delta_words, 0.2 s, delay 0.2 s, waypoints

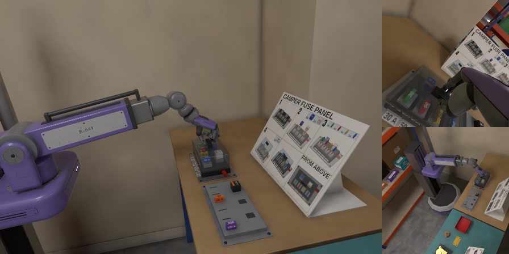R 33 425 911, 1 100 1, 99 -1 16, 11, tips 15 35 122, 23 61 123, 6 61 123, -8 28 65, -17 31 56. Base. Camera 530, -3 36 93, 100 9 0

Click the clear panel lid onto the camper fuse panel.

R left 1 down 10 tipnear 1 close 11t502521491i498489497m499487494r500501498l500500501 B499500500
